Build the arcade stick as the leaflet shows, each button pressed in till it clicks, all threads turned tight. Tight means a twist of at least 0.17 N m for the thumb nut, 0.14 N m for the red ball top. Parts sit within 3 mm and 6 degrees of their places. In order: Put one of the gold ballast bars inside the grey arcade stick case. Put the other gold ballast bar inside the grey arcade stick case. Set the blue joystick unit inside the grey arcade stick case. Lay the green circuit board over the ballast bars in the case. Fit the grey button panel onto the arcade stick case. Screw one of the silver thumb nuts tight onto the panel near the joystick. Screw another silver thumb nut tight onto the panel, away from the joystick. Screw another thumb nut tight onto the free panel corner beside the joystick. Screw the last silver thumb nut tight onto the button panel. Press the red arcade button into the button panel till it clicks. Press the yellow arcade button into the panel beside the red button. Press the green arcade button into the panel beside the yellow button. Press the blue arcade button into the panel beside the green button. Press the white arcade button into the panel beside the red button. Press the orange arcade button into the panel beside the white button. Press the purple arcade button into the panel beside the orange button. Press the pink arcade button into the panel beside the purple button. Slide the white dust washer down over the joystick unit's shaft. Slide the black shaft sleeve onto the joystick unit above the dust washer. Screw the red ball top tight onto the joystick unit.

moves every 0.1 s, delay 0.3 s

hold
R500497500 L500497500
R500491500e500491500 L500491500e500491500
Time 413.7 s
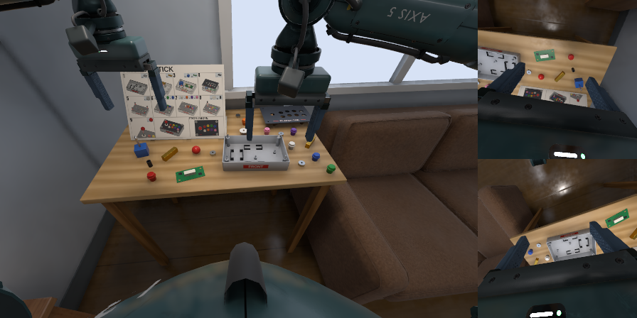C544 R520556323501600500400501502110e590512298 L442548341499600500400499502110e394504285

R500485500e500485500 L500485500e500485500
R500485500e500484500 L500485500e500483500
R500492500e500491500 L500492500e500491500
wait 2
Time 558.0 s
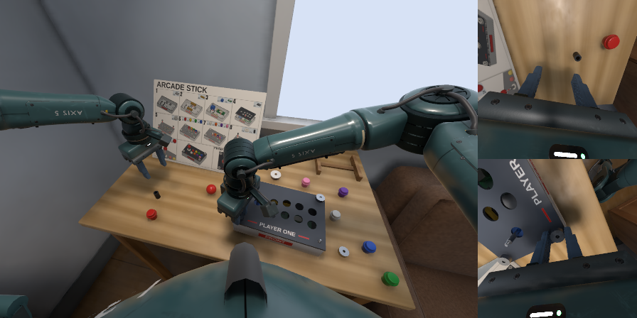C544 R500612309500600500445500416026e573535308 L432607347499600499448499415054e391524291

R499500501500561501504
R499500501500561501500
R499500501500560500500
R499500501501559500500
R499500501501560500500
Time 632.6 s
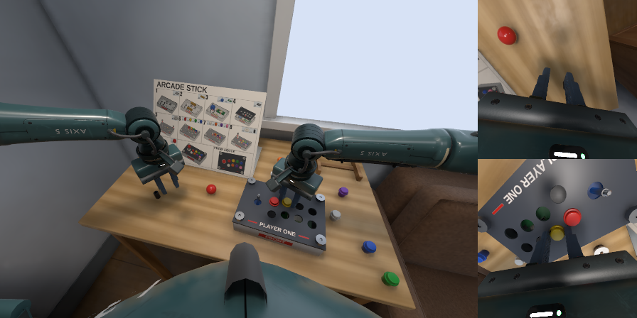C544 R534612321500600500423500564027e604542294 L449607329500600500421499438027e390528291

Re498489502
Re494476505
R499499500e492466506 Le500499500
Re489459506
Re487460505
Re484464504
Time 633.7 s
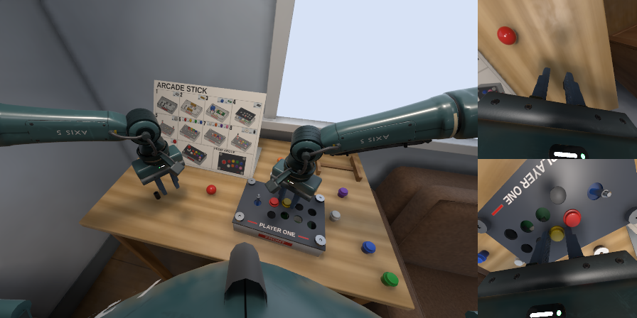C544 R534613320500600500423500564027e596520297 L449607329500600500421499438027e390528291

R500499501
hold
hold
hold
R501491499e507498496
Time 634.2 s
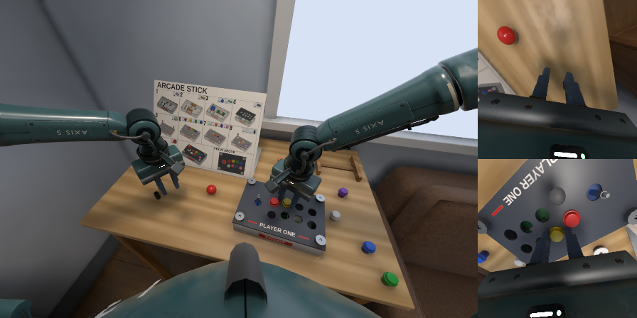C544 R535613320500600500423500564027e586507298 L449608329500600500421499438027e390528291

R503483498500502499500e515500493
R510482493498511498500e521504491
R518488486496521496500e526509490
R531495475495531494500e537517485
R544501464495538492513e549526477
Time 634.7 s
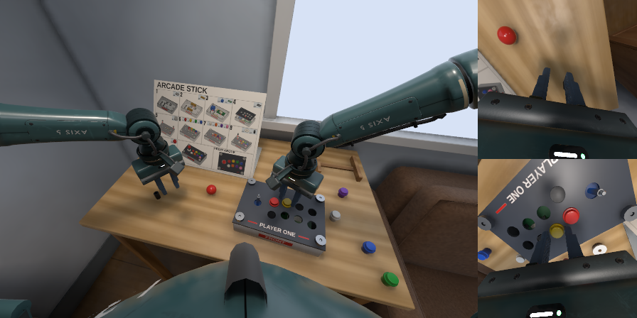C544 R535610320500600500423500564027e589507296 L449607329500600500421499438027e390528291

R552505460496542490500e554532469
R555506459496546488500e552538463
R554507461497546487500e544537459
R555507460498547485500e538532455
R552506458499543484500e533527451
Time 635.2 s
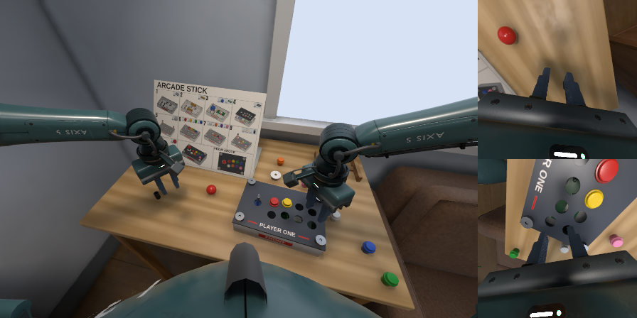C544 R553606306509599490470512595040e609517286 L449607329500600500421499438027e390528291

R549505455500539484500
R540506458500533485500
R533507464500529486500e514515462
R520508477500521489500
R511508488500514492500
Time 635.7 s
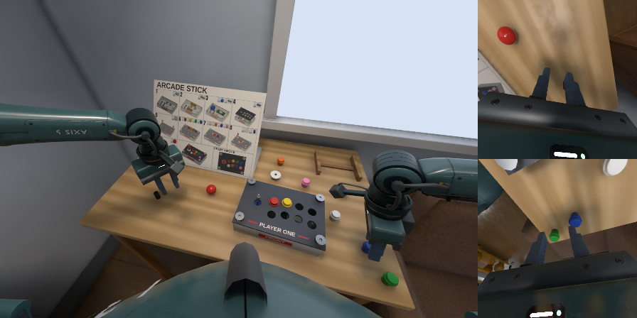C544 R579609286520595476548511587040e629532261 L449607329500600499421499438027e390528291

R504505496500507496500
hold
hold
hold
R498508501
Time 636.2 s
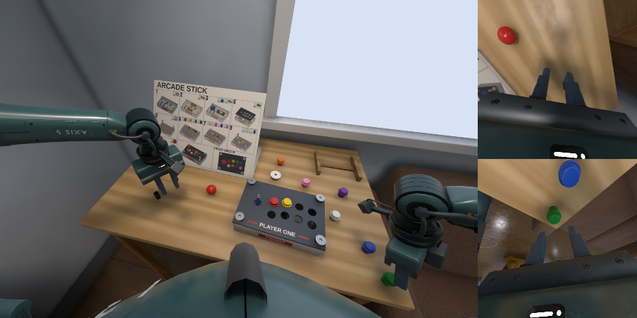C544 R590612275527591469576500565040e633537251 L449607329500600500421499438027e390528291

R497516501
R498519501500499501500
R499515501501499501476e499508503 Le500499500
R499510500
hold
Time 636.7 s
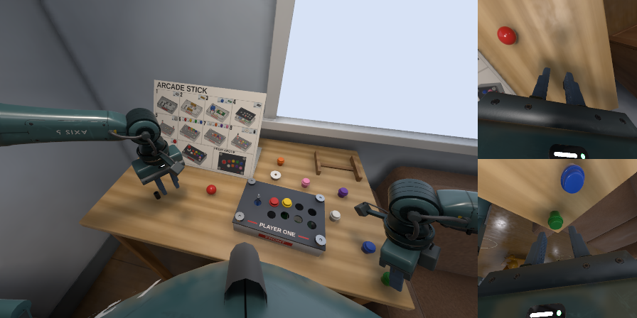C544 R589617275527591468576500565040e632537253 L449607329500600500421499438027e390528291

R500501500
hold
hold
R500495500500500500493
R499489501500500500504
R494484507
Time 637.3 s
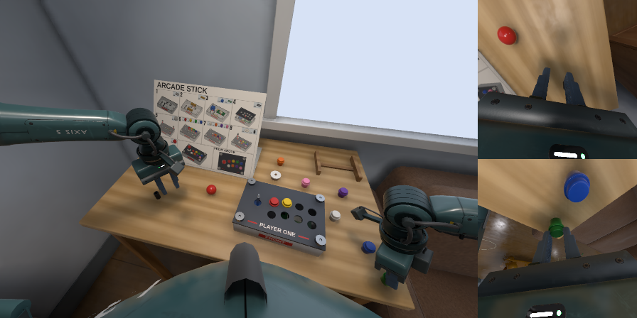C544 R589620275526592469576500565022e632540254 L449607329500600500421499438027e390528291

R487482514
R476481524
R466479533
R460479538
R457480540
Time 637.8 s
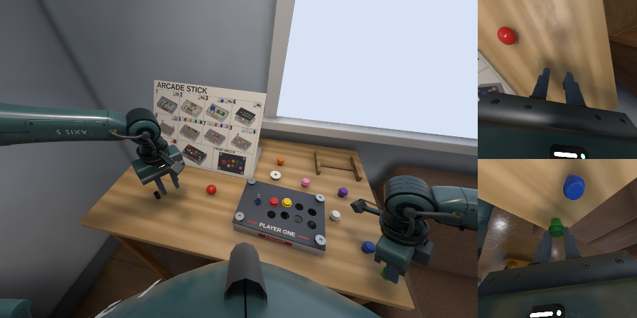C544 R586615278526592469576500565022e631538256 L449607329500600500421499438027e390528291

R457483539500501500500
R457486539e460491545
R457491540
R458496541
R464503535
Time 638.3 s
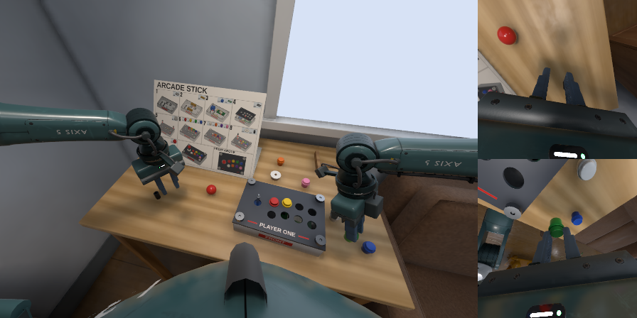C544 R566604296527591469576500565022e617534281 L449607329500600500421499438027e390528291

R472508528
R482511519
R492511510
R498508504
hold
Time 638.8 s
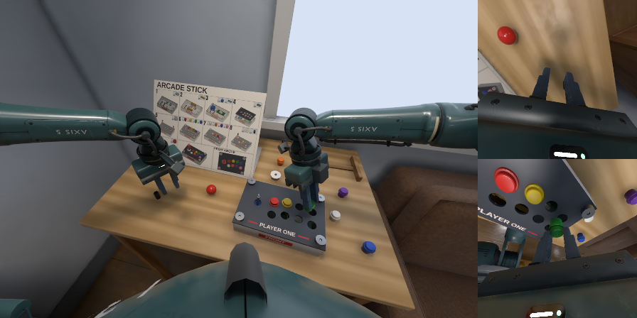C544 R546603315527591469576500565022e597533299 L449607329500600500421499438027e390528291

hold
hold
hold
hold
R500502500
R500504500
